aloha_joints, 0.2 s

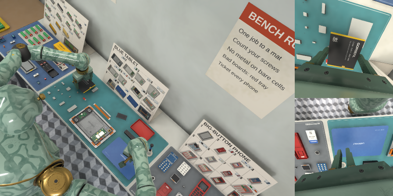R joints 101 70 -109 121 109 -90 69, 404 -324 85, 0 0 -100, -16 99 0, 13. L joints 84 40 -88 86 109 -98 -14, 542 235 53, 0 1 -100, 100 -1 0, 91. Torso joints 295. Base. Camera 58 -499 1282, 48 27 -84, 68 -72 15
[1.475, 0.701, -1.543, 1.504, 1.906, -1.714, -0.243, 0.83, 1.771, 1.218, -1.894, 2.109, 1.905, -1.577, 1.206, 0.12, 0.295, 0.000, 0.000, 0.000]

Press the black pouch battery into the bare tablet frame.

[1.484, 0.655, -1.576, 1.620, 1.900, -1.723, -0.076, 0.76, 1.771, 1.219, -1.894, 2.109, 1.905, -1.577, 1.205, 0.12, 0.295, 0.000, 0.000, 0.000]
